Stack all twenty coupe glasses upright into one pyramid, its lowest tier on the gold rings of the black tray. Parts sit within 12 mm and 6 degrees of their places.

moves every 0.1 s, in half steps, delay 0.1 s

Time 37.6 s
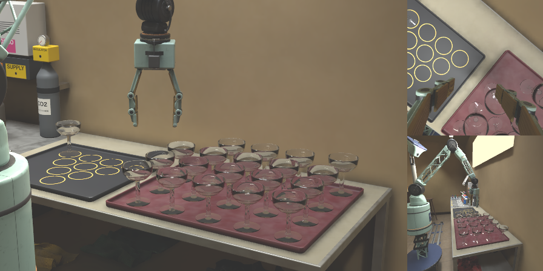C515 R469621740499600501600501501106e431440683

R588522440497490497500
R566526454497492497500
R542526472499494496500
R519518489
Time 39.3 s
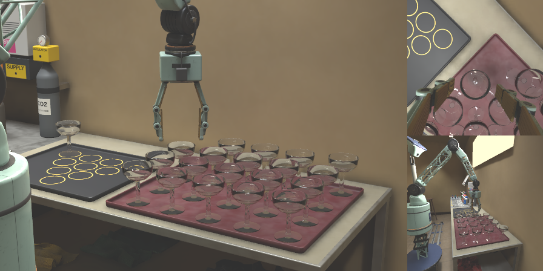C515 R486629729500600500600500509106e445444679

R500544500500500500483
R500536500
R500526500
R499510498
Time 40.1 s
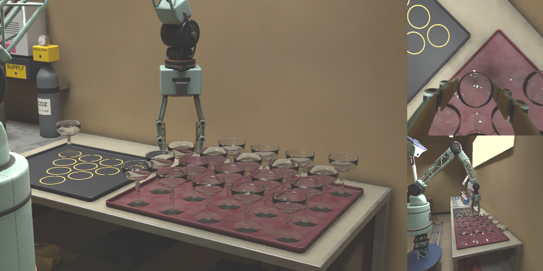C515 R486638729500600500600500509086e449451684

hold
R500502500500500500492
R500496500
R500476500
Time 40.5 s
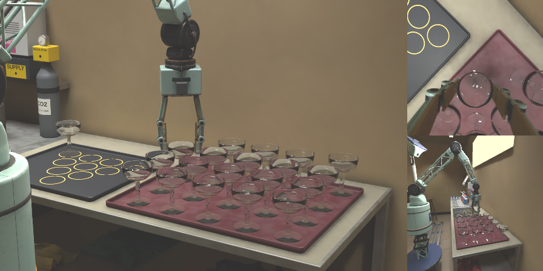C515 R486638729500600500600500509083e449450684

R497452503
R481440508
R457444518
R428456533498500501500
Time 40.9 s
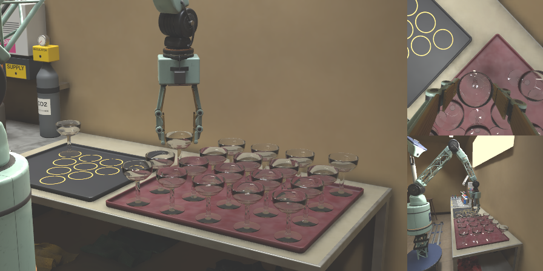C515 R483629730501600501600499509083e445445681

R406466541
R396478547
R391486548
R390492547
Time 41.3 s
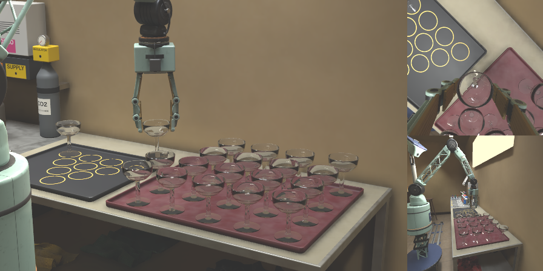C515 R464622738502600499600498509083e431440683

R391494548
R391496548
R390498550
R391504548
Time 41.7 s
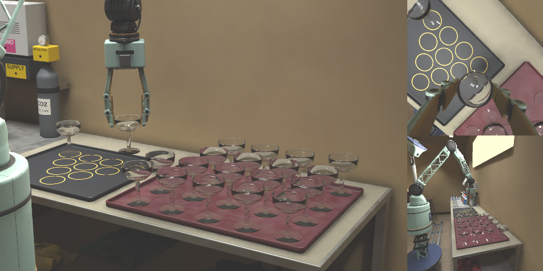C515 R442621748502600499600498509083e417438688

R391504548
R391506548
R391508548
R391512548
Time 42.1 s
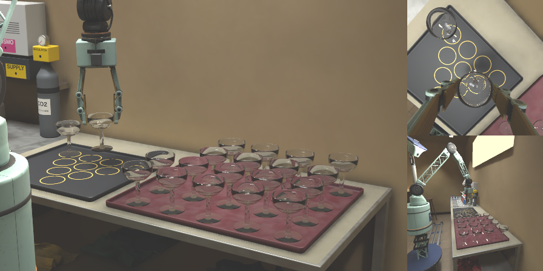C515 R419622758502600499600499509083e403439694

R391516548
R394520546
R403526544
R426530534
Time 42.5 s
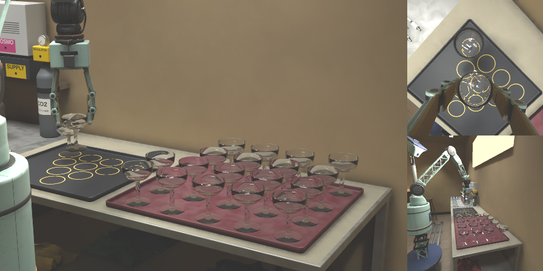C515 R397626767502600499600499509083e389443701

R451530523
R478518511
R494506502
hold
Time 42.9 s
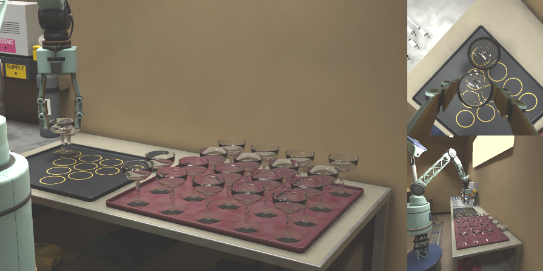C515 R388630771501600499600499509083e383447707

hold
hold
hold
R503514500
R503528500
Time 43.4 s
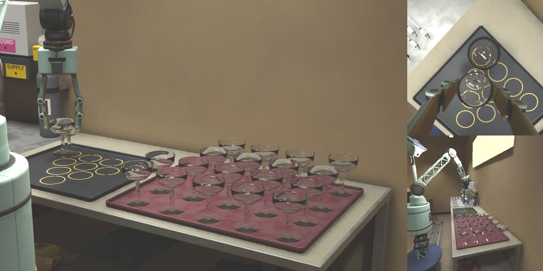C515 R388630771500600500600500509083e383447707

R501536502
R500528500
R500518500
R500512500502500499522
